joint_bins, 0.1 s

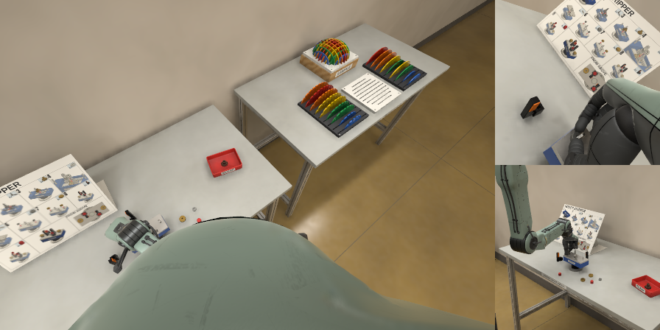R joints -48 0 92 5 -54 -9, 394 397 79, 2 1 -100, 57 82 2, 4, tips 22 38 129, 24 69 131, 8 53 81, -13 49 72. Torso joints 842. Base. Camera 98 -10 988, 53 -8 -85, -15 -99 0

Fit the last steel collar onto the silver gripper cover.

128 128 131 128 125 128 21 128 126 128 127 132 128 128 128 130 128 128 130 128 128 128 128
